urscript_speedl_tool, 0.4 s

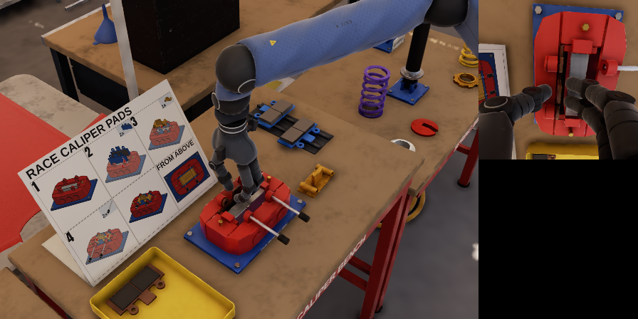R -31 901 879, 0 100 -1, 77 -1 -63, 19, tips 0 -21 176, 15 20 178, -15 20 178. Base. Camera 1000, -2 68 74, 100 2 0

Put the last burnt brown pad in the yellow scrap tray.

speedl(in_tool([-0.002, 0.004, 0.000, 0.00, 0.00, 0.00]), a=5)
rq_move(251)
set_thumb([0.000, 0.012, 0.001])
set_index([0.000, -0.014, 0.000])
set_middle([0.000, -0.011, 0.000])
set_base([0.000, 0.000, 0.000])
